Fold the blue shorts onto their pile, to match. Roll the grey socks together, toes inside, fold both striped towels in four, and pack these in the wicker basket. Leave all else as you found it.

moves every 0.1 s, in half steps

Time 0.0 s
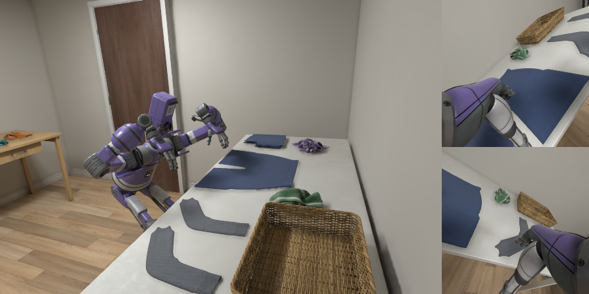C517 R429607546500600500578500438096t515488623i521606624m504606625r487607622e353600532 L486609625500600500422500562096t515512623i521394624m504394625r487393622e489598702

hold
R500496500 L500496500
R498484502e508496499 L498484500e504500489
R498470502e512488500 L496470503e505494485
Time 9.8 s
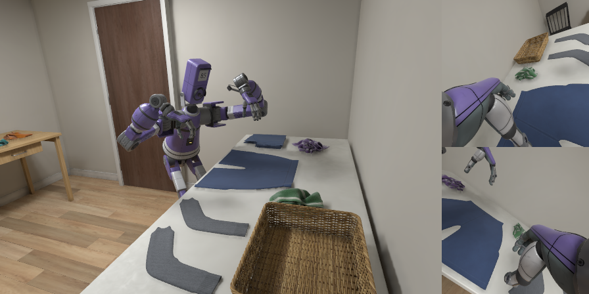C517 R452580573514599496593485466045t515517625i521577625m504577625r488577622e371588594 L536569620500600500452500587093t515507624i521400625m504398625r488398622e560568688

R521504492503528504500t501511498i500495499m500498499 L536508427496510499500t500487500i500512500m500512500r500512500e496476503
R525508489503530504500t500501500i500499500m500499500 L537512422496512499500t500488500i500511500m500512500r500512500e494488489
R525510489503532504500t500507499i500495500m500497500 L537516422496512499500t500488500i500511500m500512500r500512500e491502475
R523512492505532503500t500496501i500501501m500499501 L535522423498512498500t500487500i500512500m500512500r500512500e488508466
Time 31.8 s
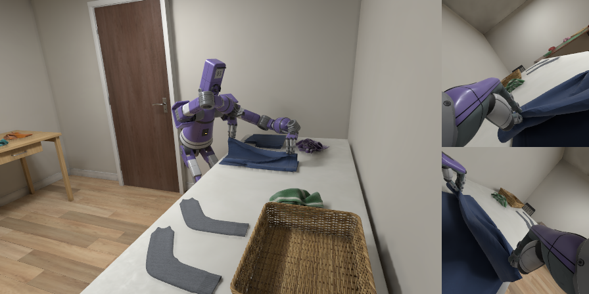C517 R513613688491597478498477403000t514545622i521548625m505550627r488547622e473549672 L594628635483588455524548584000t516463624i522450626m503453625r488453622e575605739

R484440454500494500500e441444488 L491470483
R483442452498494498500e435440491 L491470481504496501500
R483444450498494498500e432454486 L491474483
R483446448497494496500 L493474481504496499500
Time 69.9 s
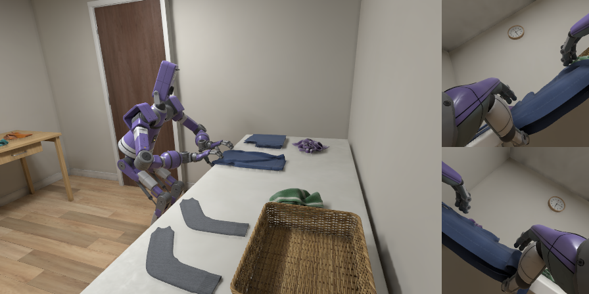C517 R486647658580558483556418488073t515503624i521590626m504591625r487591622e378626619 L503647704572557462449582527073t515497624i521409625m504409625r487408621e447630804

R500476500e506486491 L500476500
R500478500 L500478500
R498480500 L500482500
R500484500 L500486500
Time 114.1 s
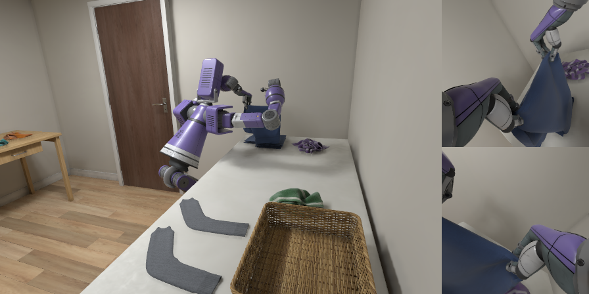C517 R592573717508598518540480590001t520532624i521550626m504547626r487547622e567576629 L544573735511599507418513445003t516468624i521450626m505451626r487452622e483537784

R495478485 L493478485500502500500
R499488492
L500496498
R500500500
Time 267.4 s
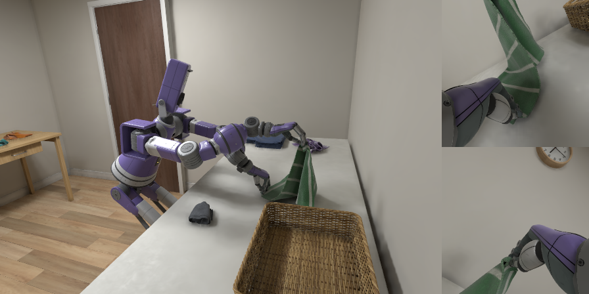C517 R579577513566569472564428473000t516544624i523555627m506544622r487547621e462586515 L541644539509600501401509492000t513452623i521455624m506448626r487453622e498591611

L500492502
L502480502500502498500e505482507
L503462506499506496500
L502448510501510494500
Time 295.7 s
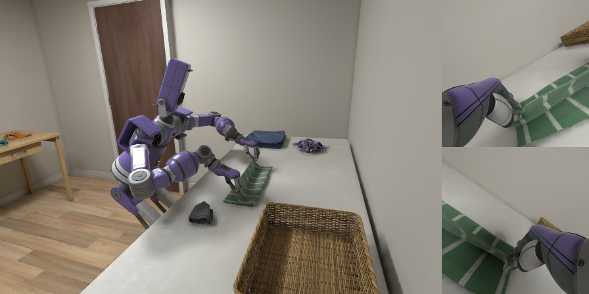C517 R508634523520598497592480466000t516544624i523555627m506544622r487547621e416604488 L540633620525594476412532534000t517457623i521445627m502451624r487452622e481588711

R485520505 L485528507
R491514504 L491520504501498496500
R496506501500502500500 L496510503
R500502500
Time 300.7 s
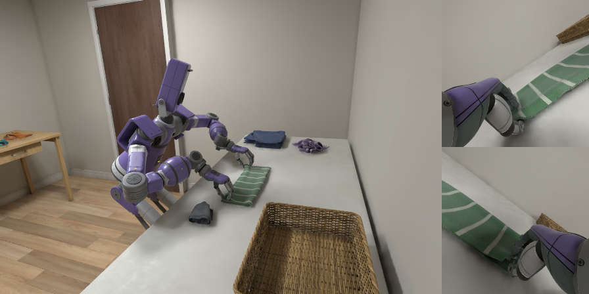C517 R497642527519598493592480466023t515531624i521569625m504568625r487569621e409607488 L530642624535591479415541534030t515475624i521430625m504431625r487431622e476591714

hold
R498496500500500498500 L498498500
R492488503 L494490503503500504500
R489478504497498496500e495484493 L491478506505502507500
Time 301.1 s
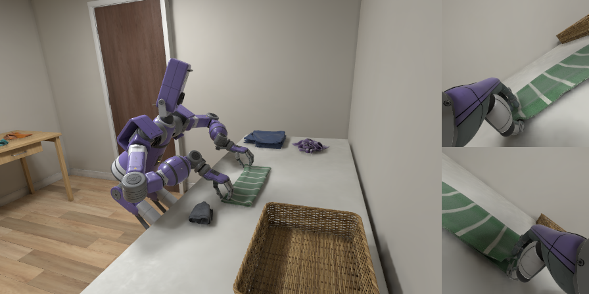C517 R496641528520598493592479466028t515526625i521569625m504568625r487570622e408607488 L530641624534592480415540534030t515475624i521431625m504431625r487431622e476591715

R487464504497498494500 L491466506510504508500
R487454504499496494500 L495458507510508510500
R488448502499494496500 L501454508510514510500
R492452499500492498500 L506456509507516507500
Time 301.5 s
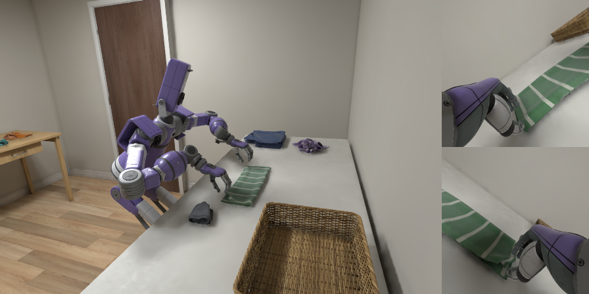C517 R494632528524597492592475469028t515525625i521569625m504568625r487570622e406603486 L528633625527595484415531542029t515475624i521431625m504431625r487431622e474586716

R496454499500490500500 L508460511507516505500
R498462498500492500500 L508466511505512505500
R500472498 L505474507503508504500
R500482498500498498500 L503482506502506502500
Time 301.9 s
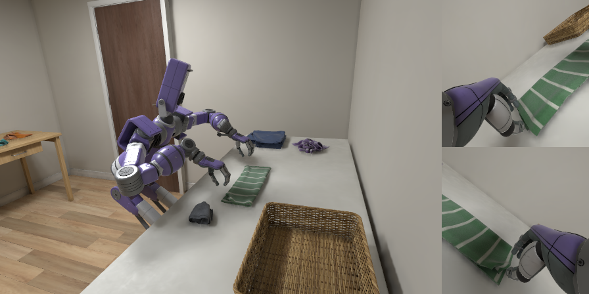C517 R493624528525597493593474474028t515525625i521569625m504568625r487570622e405599485 L529626627523596486418527550029t515475624i521431625m504431625r487431622e472583718

R500490498500498500500
L500498500
hold
R500502500
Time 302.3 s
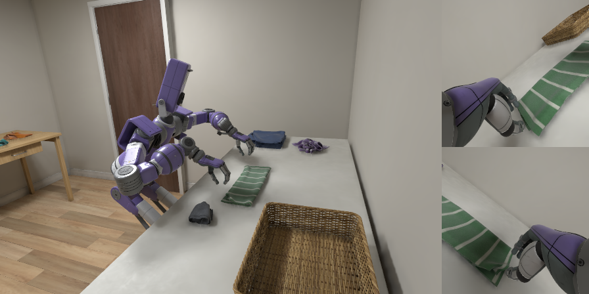C517 R493623528525597493593474475028t515525625i521569625m504568625r487570622e405598485 L530625628522596486418526552029t515475624i521431625m504431625r487431622e472583718

hold
hold
R500502500
hold
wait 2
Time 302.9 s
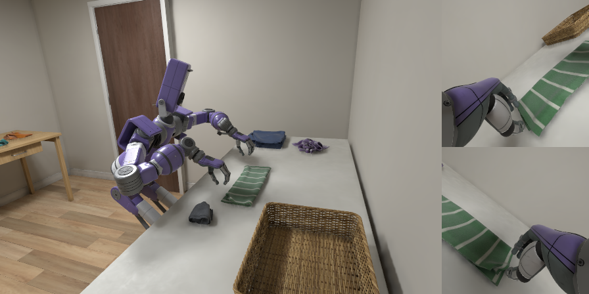C517 R493623528525597493593475475028t515525625i521569625m504568625r487570622e405598485 L530625628522596486418526552029t515475624i521431625m504431625r487431622e472583718

R506502499501498504500 L509500494503498506500
R512504498501494508500 L516502487504496509500
R520510496502488514500 L526504475507492515500e551504466
R526514495503484518500 L531506470509490519500e562506452
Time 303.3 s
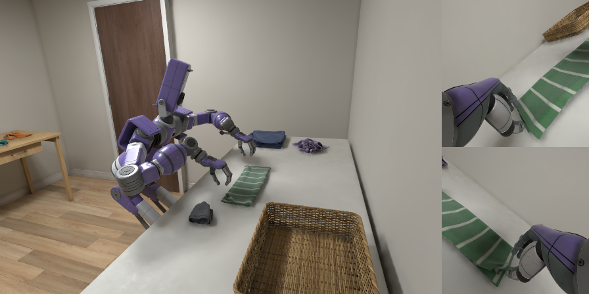C517 R495624528520598495596480478028t515525625i521569625m504568625r487570622e407598485 L532626625517598489416520550029t515475624i521431625m504431625r487431622e478584714

R526516497504484522500 L533508468512490520500
R524518498504482522500 L531514468512490522500
R522520498504482522500 L530516472512490522500
R520522496502484522500 L528518475512490522500
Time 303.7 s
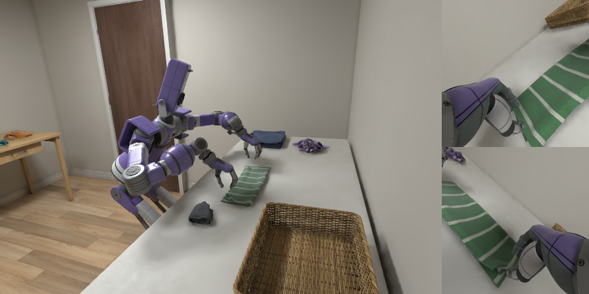C517 R499628527504600499599496490028t515525625i521569625m504568625r487570622e413599486 L538628619501600498410502544029t515475624i521431625m504431625r487431622e490586703

R516526499502484522500e534498508 L524522477512490520500
R514530499500484522500 L522526478509490519500
R514530499500484522500 L521532482507490517500
R510534500500484522500 L518538485507492515500
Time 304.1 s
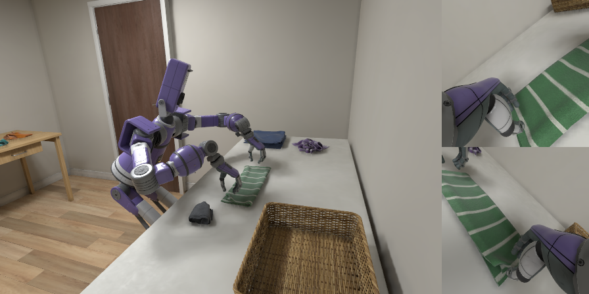C517 R502634527488599499599512502028t515525625i521569625m504568625r487570622e421599488 L542633615487599505408486538029t515475624i521431625m504431625r487431622e498587692

R506534501499488516500 L512538490506494511500
R502532500500492510500 L507534495503496508500
R500526500 L504524499501498504500
R498518500500500502500 L502516500
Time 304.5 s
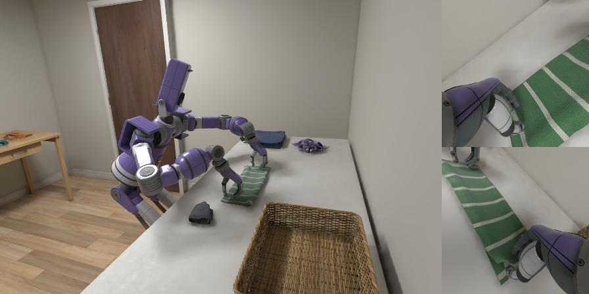C517 R502640527480598499598520508028t515525625i521569625m504568625r487570622e424601490 L544640614480598507408479534029t515475624i521431625m504431625r487431622e500590688

R500510500
hold
L500500500
hold
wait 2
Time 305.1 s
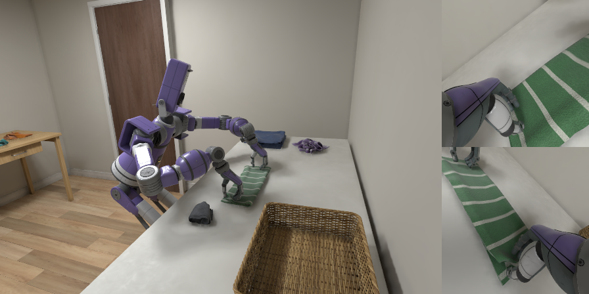C517 R502641527479598499597521508028t515525625i521569625m504568625r487570622e424602490 L544641614481598507408479534029t515475624i521431625m504431625r487431622e500590688

R494500499 L506500499
R490500500 L509500496
R488500500 L513500496
R488500500 L513500494
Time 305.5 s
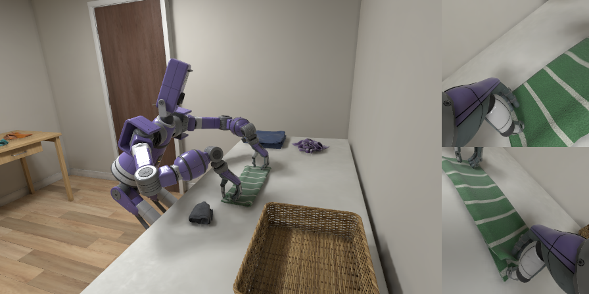C517 R500641527479598498598521508028t515525625i521569625m504569625r487570622e422602489 L546641613480598507408479534029t515475624i521431625m504431625r487431622e500590687

R487500498 L513500494
R489502498 L511500494
R490502500 L511500496
R488500500 L513500496
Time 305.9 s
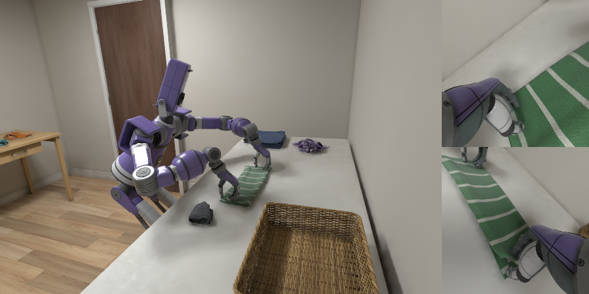C517 R498641527479598499597521508028t515525625i521569625m504569625r487570622e420601488 L549642612480598507408479534029t515475624i521431625m504431625r487431622e501591685

R487500498 L513500496
R489500498 L511500496
R494500499 L508500497
L504500499
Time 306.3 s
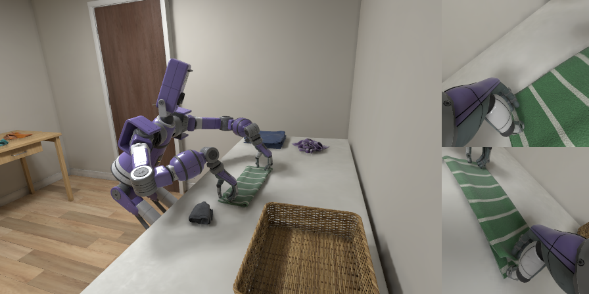C517 R496641527479598499598521508028t515525625i521569625m504569625r487570622e418601488 L551642611480598507408479534029t515475624i521431625m504431625r487431622e502591683

hold
hold
L498490502500506498500t500507500i500493500m500493500r500493500
L497478505499514496500t500511500i500489500m500488500r500488500
L495466507497522492500e492482522
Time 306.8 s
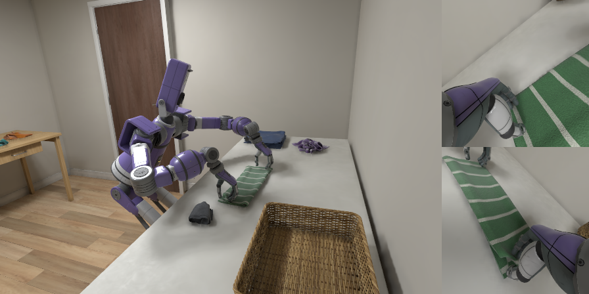C517 R496641527479598499597521508028t515525625i521569625m504569625r487570622e418601488 L551639612483598508410481540045t515483624i521423625m504423625r487423622e502590684

L493464507496530491500e489482526
L491468508495534493500e487484529
L489478508495534495500
L490486510495534495500
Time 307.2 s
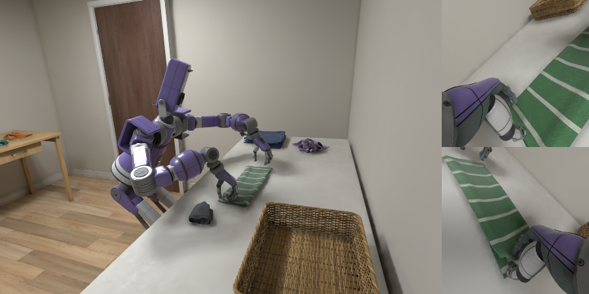C517 R496641527479598499597521508028t515525625i521569625m504569625r487570622e418601488 L549633614490599507421488560052t515486624i521420625m504419625r487419622e499587690

L488486510493534495500
L486488511493536497500
L486490511493534497500
L486492511495534497500
